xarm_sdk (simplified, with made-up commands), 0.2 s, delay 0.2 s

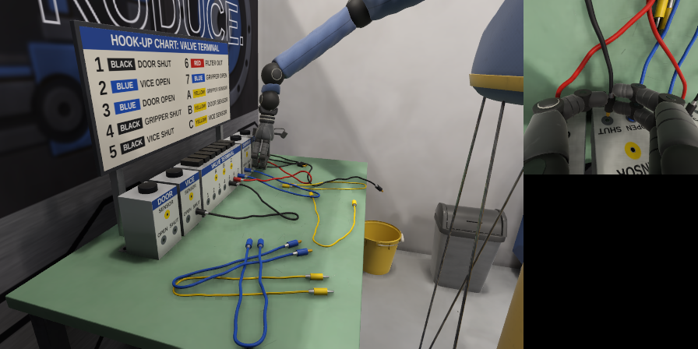R 636 -605 887, 13 20 -97, 27 93 23, 6, tips 0 -16 158, 15 11 160, -15 14 161. Base. Camera 673 596 1287, -3 -94 -33, -100 3 0
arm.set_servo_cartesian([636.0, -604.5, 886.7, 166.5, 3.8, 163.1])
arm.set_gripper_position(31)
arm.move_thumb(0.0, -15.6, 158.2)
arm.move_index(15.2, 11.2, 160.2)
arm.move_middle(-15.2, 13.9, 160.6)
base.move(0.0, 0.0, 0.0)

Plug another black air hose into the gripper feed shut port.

arm.set_servo_cartesian([643.1, -606.1, 888.6, 166.3, 4.2, 162.6])
arm.set_gripper_position(0)
arm.move_thumb(0.0, -0.3, 148.9)
arm.move_index(15.2, -1.9, 152.9)
arm.move_middle(-15.2, -0.3, 153.1)
